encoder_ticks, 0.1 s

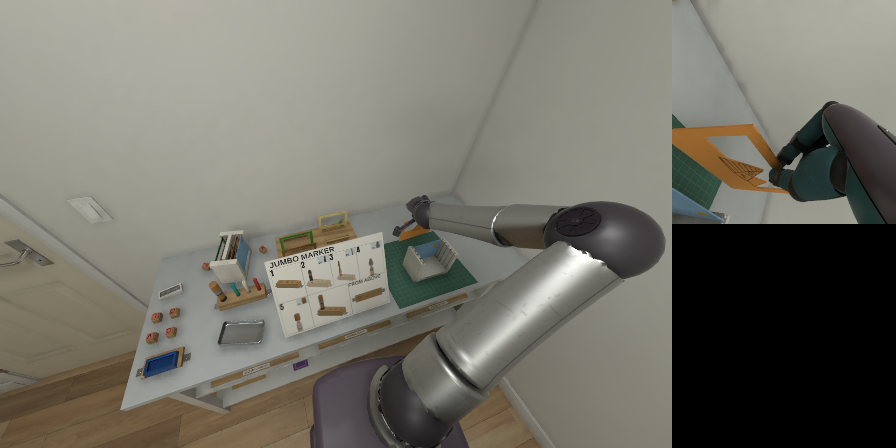R joints 66 43 53 106 54 -26 -123, 589 -272 273, 19 -57 -80, 98 17 12, 0, tips 15 39 125, 16 52 126, 6 44 68, -10 40 61, -21 38 56. Torso joints 810. Base. Camera 23 140 856, 70 -11 -71, -15 -99 0
2799,2533,2653,3249,2664,1752,646,0,15,39,125,16,52,126,6,44,68,-10,40,61,-21,38,56,810,0,0,2048

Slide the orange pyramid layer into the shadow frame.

2888,2533,2649,3252,2601,1820,658,0,15,45,123,17,47,125,6,44,68,-10,40,61,-20,38,56,810,0,0,2048
